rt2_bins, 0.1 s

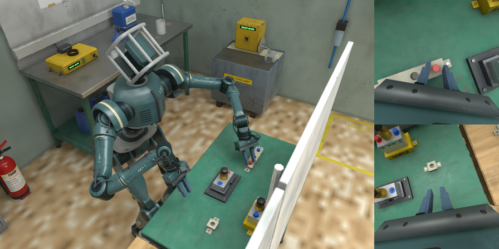R 504 -221 996, 50 1 -87, 2 -100 0, 18. L 578 195 884, 46 -21 -86, -41 -91 0, 30. Base. Camera 1034 -831 2007, -50 59 -63, 78 63 -3

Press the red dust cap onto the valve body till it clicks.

0 128 128 128 128 128 128 212 128 128 128 128 128 128 255 128 128 128
